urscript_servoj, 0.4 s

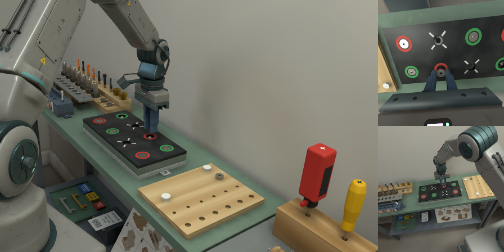R joints -27 43 -11 92 11 46 25, 589 186 75, 0 0 -100, 23 97 0, 21. Torso joints 531. Base. Camera -146 -526 552, 72 56 -42, 63 -77 6
servoj([-0.4677, 0.7479, -0.1916, 1.6046, 0.1853, 0.8091, 0.4313])
rq_move(206)
set_torso([0.531])
set_base([0.000, 0.000, 0.0000])

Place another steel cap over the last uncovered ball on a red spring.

servoj([-0.4669, 0.7530, -0.1896, 1.6056, 0.1873, 0.8018, 0.4305])
rq_move(227)
set_base([0.000, 0.000, -0.0002])
